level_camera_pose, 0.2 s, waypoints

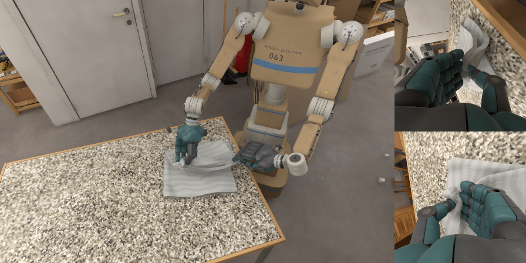R -74 913 659, -16 87 -46, -25 42 87, 3, tips 0 -18 179, 43 11 183, 14 11 183, -14 11 183, -43 11 183. L 189 912 672, -74 44 51, 29 89 -34, 0, tips 0 24 179, 43 -3 183, 14 -3 183, -14 -3 183, -43 -2 183. Camera 1049, -2 74 68, 100 3 0
R482728415484587454475542587003t500500500i500500500m500500500r500500500l500500500 L547728418426544551529589466000t500500500i500500500m500500500r500500500l500500500

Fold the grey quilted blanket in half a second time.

R482730413484587453475543587000t500504498i500498499m500498499r500498499l500498499 L548730416425546548532588466000t500491497i500504499m500504499r500504499l500504499
